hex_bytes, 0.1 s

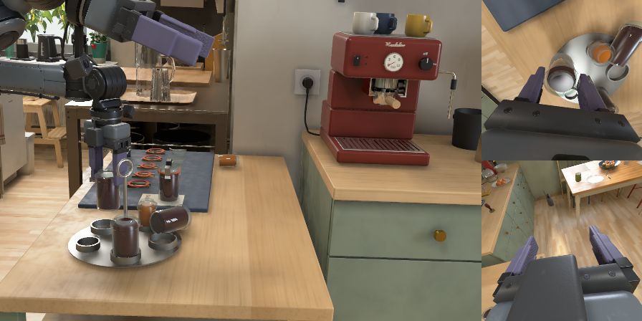R -52 53 669, 93 36 -8, -8 -1 -100, 94. L -278 380 1149, 0 100 0, 85 0 -53, 57. Base. Camera 1302, 1 28 96, 100 -4 0

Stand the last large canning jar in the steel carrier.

8008008008008008000007AB82F8367F58028B170B800800800
